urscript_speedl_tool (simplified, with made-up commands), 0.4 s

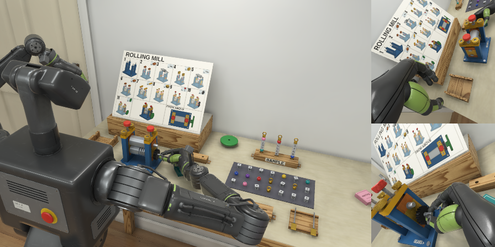R -77 758 1035, -89 25 37, 38 0 92, 0, tips 16 37 123, 17 55 125, 6 43 71, -10 40 64, -21 40 58. L -427 549 1162, 0 100 0, -91 0 -42, 35, tips 15 -22 124, 24 -71 125, 6 -72 125, -10 -40 66, -21 -39 59. Base. Camera 821, 1 51 86, 100 -2 0

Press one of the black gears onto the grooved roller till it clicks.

right: speedl(in_tool([0.006, 0.001, 0.019, 0.00, 0.00, 0.00]), a=5)
right: rq_move(255)
right: set_thumb([-0.006, -0.045, 0.022])
right: set_index([-0.009, 0.046, 0.026])
right: set_middle([0.000, 0.000, -0.006])
right: set_ring([0.000, 0.000, -0.006])
right: set_little([0.003, 0.003, -0.005])
left: speedl(in_tool([0.002, -0.002, -0.001, -0.01, 0.00, 0.00]), a=5)
left: rq_move(162)
left: set_thumb([0.000, 0.000, 0.000])
left: set_index([0.000, 0.000, 0.000])
left: set_middle([0.000, 0.000, 0.000])
left: set_ring([0.000, 0.000, 0.000])
left: set_little([0.000, 0.000, 0.000])
set_base([0.000, 0.000, -0.002])
